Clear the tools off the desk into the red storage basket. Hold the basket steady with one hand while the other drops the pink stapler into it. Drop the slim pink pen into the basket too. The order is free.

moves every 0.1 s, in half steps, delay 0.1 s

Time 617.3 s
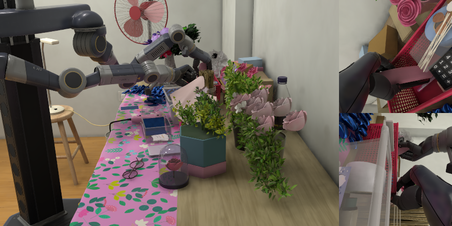C519 R524608637584555498519473594000t515539624i518552625m506545563r490542556l478542551e411583574 L532609686498594535400500495009t516464623i519436625m504444625r488448620l472444608e444604676

hold
hold
hold
hold
R493494498 Lt507480493m501507496l501499501
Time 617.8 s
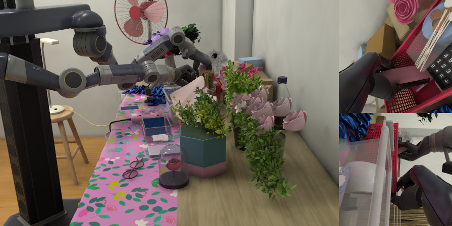C519 R524608637584555498519473594000t515539624i518552625m506545563r490542556l478542551e411583574 L533610686498594535400500495009t516464623i519436625m504444625r488448620l472444608e444604676

hold
R493494498
hold
Rt504515494i501487494r500501500
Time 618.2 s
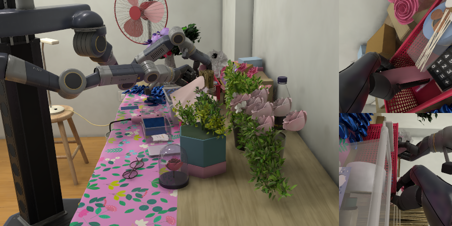C519 R524608637584555498519474594000t515539624i518552625m506545563r490542556l478542551e411583573 L533610686498594535400500495009t515464623i519436625m504444625r488448620l472443609e444604676

Rt504519492i502483492 L497498500t505484494i501517494m500505497r498491504
Rt504522491i503481491 Lt502494498i500507498m500502499r499497502
Rt505525489i504479489 Lt500501500i499499500m500499500r500499500l500499500
Rt506527487i505476487 Lt501502500i499498500m500498500r500498500l500498500
